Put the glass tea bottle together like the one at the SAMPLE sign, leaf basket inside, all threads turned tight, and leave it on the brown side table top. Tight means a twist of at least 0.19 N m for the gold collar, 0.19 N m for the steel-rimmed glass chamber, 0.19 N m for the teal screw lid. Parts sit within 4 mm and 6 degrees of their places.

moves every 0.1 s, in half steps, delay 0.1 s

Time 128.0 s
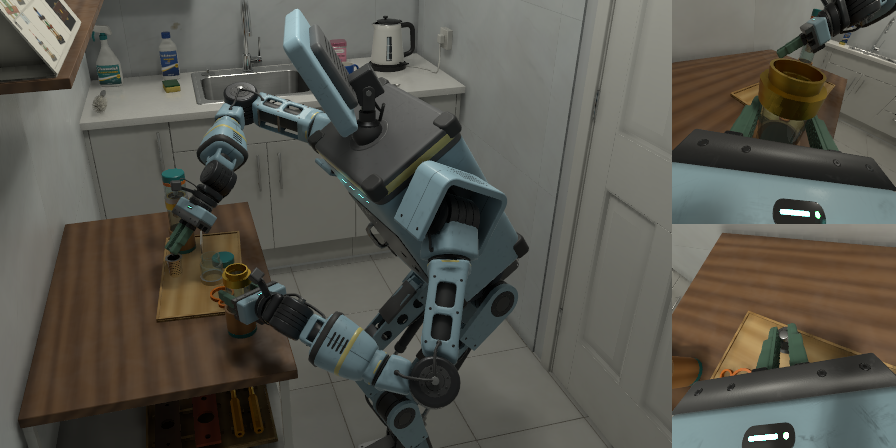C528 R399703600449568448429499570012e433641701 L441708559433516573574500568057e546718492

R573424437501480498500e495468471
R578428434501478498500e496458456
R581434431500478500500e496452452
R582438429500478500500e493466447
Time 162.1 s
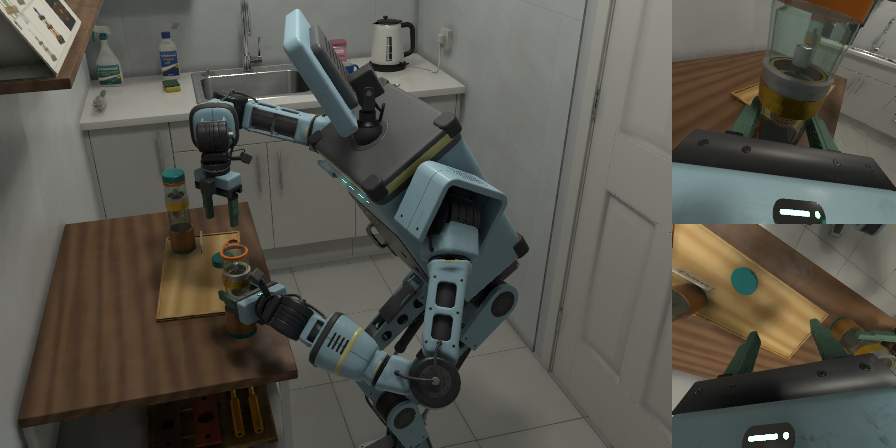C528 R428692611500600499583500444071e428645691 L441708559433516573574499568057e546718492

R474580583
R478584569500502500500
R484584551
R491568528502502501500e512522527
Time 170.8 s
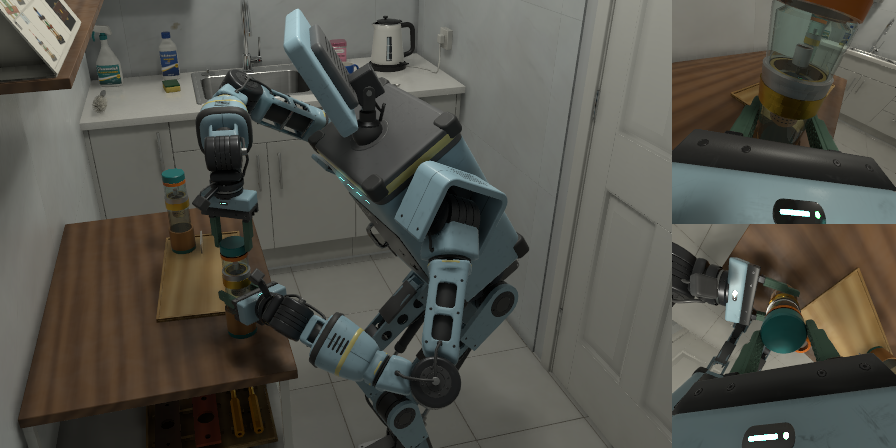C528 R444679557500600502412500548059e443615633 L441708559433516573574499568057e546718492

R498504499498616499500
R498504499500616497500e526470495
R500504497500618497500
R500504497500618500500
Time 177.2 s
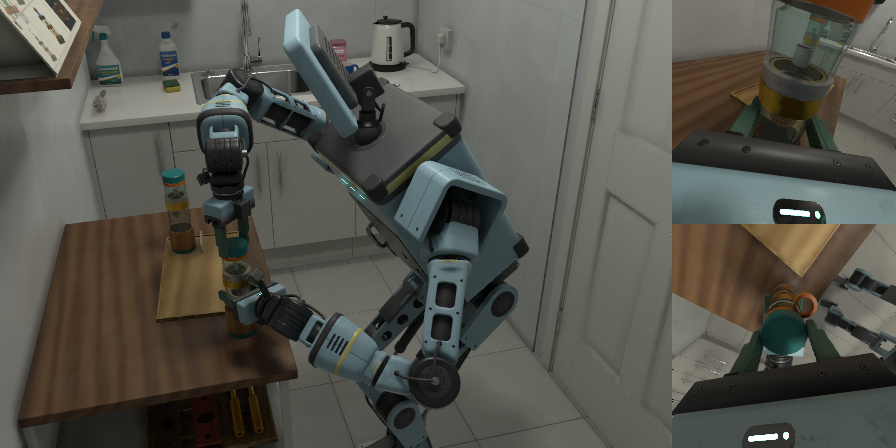C528 R445680557500600500552500585059e442616634 L441708559434516573574500567057e546718492

R498496499499502502511
hold
hold
R500500500498500499500
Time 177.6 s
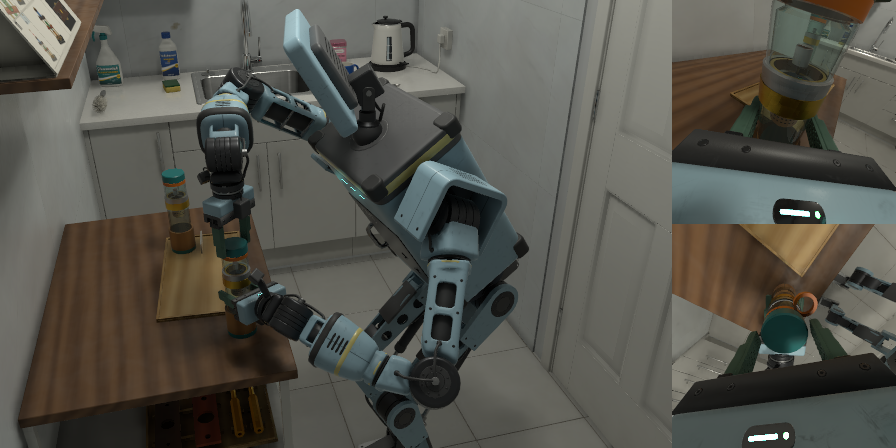C528 R445679557500600500553500585070e442616634 L441708559434516573574500567057e546718492

hold
R500492500
R499482502 L500510503497500500528
R504468508e500494507
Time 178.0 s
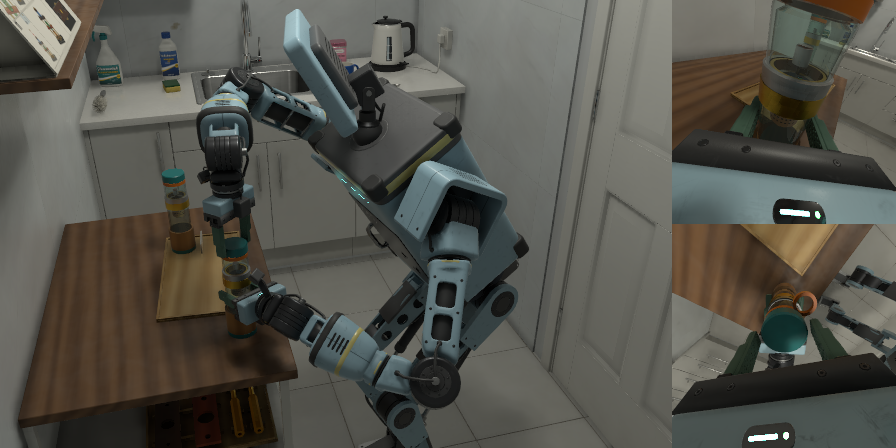C528 R445678557500600499553500585070e443615634 L441708559434516573574500567059e546718492

R509458517e492498517
R522456540e482502537
R536462565e475504556 L500500500
R540472576e474508561 L506496492
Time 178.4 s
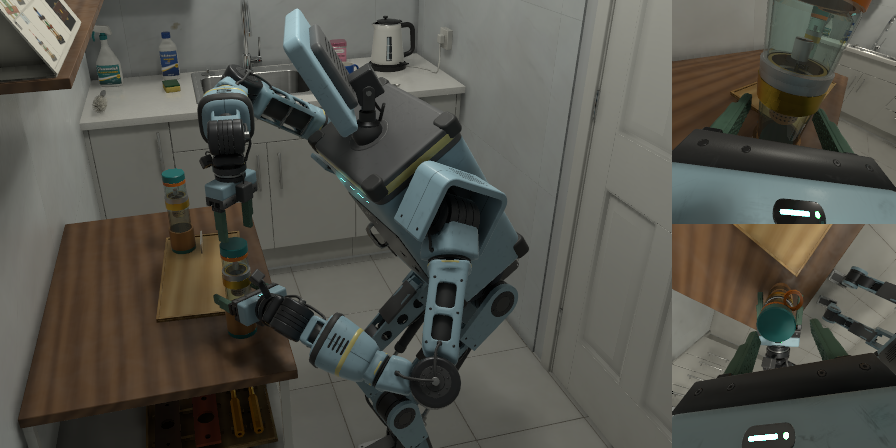C528 R448669563500600499553501585070e439615642 L441709559433517573574500567085e546718492

R538480572e484500558 L516490482
R530490553e493494542 L535480461
R520496533 L550470440
R511500516 L559464429
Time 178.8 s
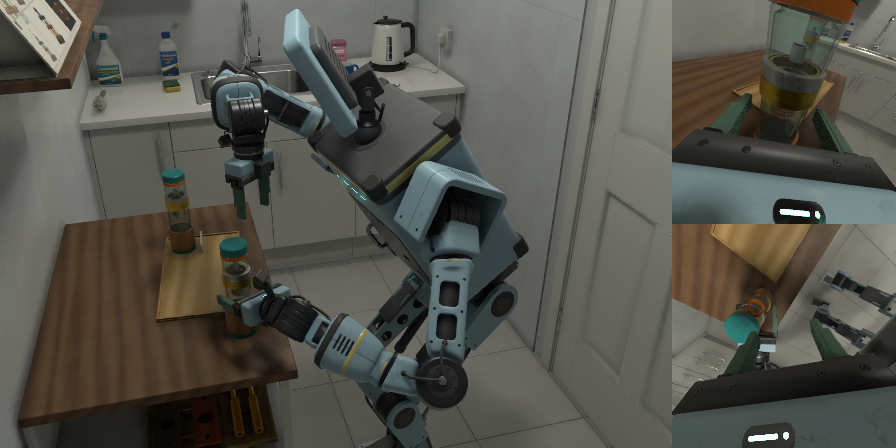C528 R455666577500600499553501585070e437615652 L446705553433517573574501568085e554713487

L559464432
L547472448
L531482466
L515490484
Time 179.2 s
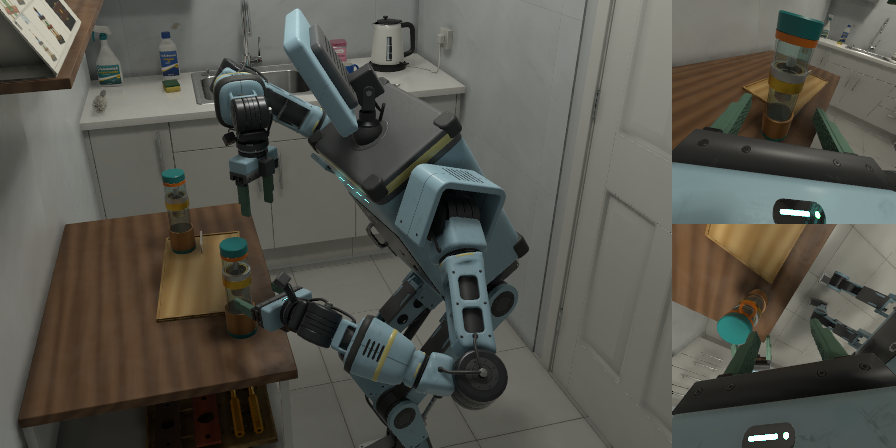C528 R456666578500600499553501585070e437615653 L457699541434517573574501567085e567706482

hold
hold
hold
hold
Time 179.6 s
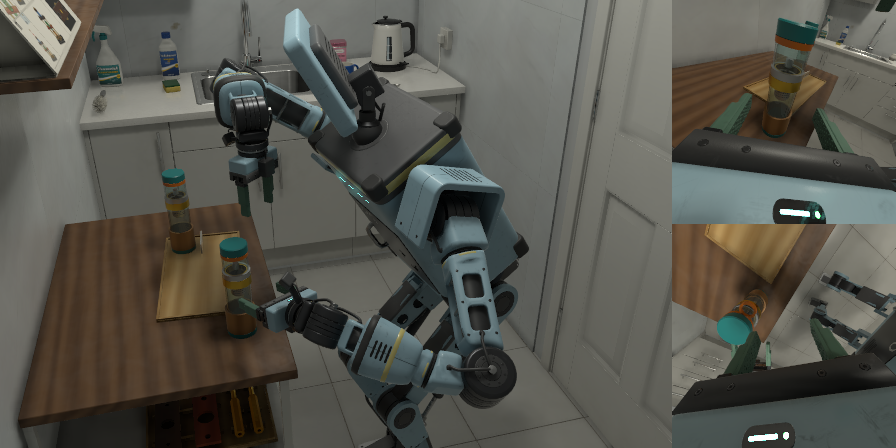C528 R456666578500600499553500585070e437615653 L459698540434517573574501567085e567706482

hold
hold
hold
hold
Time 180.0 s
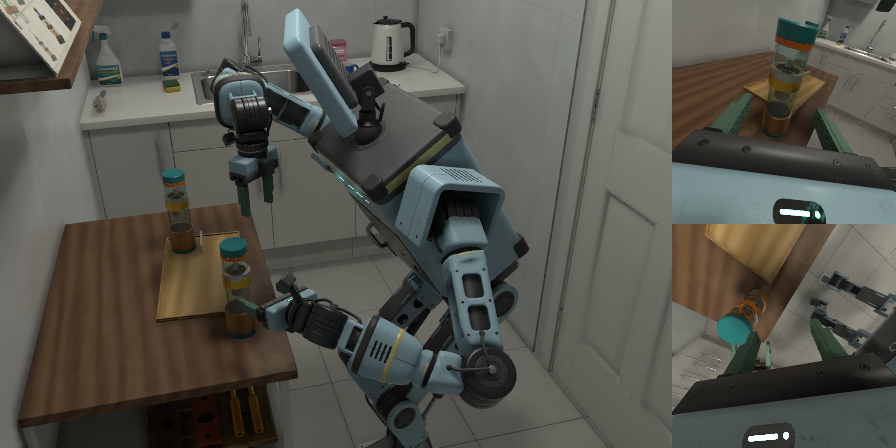C528 R456666578500600499553500585070e437615653 L459698540434517573574501567085e567706482

hold
hold
hold
hold
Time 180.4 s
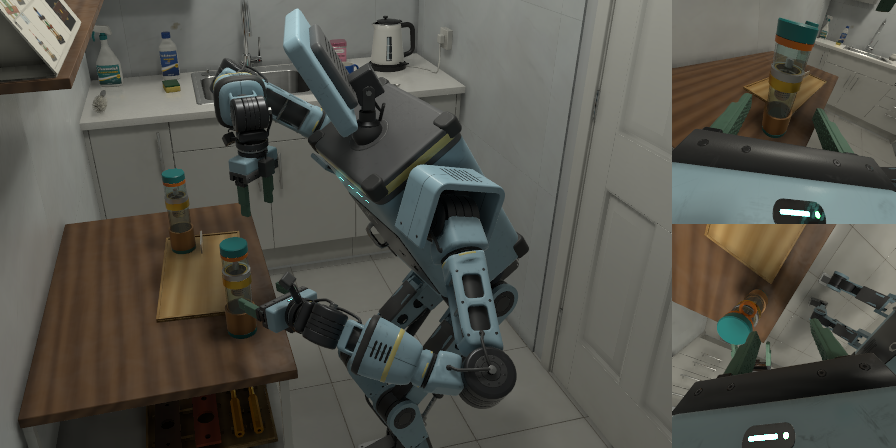C528 R456666578500600499553500585070e437615653 L459698540434517573574501567085e567706482

done
